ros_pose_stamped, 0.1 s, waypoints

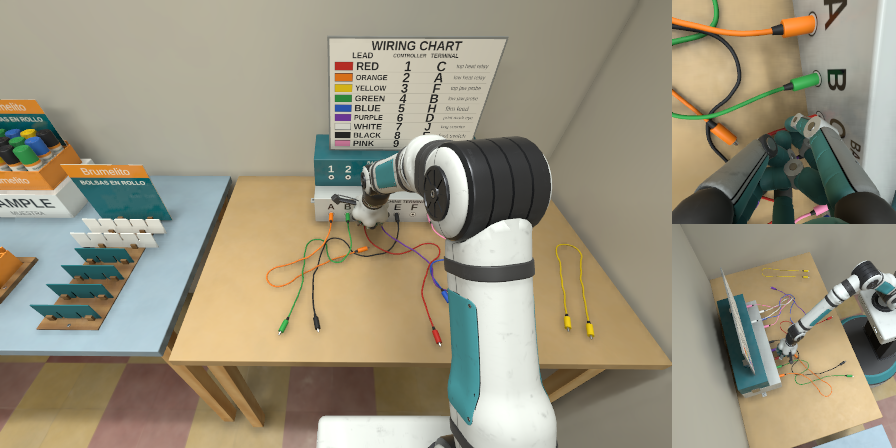R 693 95 883, 33 3 -94, 39 -92 11, 15, tips 0 24 105, 15 -5 149, 9 10 148, 5 -9 126, 23 9 80. Base. Head 0 45. Camera 23 187 1557, 71 0 -71, 0 -100 0
pose: {position: {x: 0.6927, y: 0.0954, z: 0.8834}, orientation: {x: 0.964, y: 0.204, z: 0.169, w: 0.020}}
gripper: {position: 0.0155}
thumb: {thumb_x: 0.0000, thumb_y: 0.0242, thumb_z: 0.1053}
index: {index_x: 0.0149, index_y: -0.0052, index_z: 0.1488}
middle: {middle_x: 0.0085, middle_y: 0.0095, middle_z: 0.1482}
ring: {ring_x: 0.0049, ring_y: -0.0090, ring_z: 0.1261}
little: {little_x: 0.0230, little_y: 0.0092, little_z: 0.0796}
base: {forward: 0.0000, left: 0.0000, turn_left: 0.000}
head: {pan: 0.001, tilt: 0.785}

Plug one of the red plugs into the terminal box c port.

pose: {position: {x: 0.6985, y: 0.0971, z: 0.8834}, orientation: {x: 0.962, y: 0.207, z: 0.176, w: 0.019}}
gripper: {position: 0.0269}
thumb: {thumb_x: 0.0000, thumb_y: 0.0277, thumb_z: 0.0991}
index: {index_x: 0.0194, index_y: 0.0032, index_z: 0.1490}
middle: {middle_x: 0.0165, middle_y: 0.0066, middle_z: 0.1488}
ring: {ring_x: 0.0119, ring_y: -0.0160, ring_z: 0.1149}
little: {little_x: 0.0208, little_y: 0.0063, little_z: 0.0932}
base: {forward: 0.0002, left: 0.0000, turn_left: 0.000}
head: {pan: -0.007, tilt: 0.791}
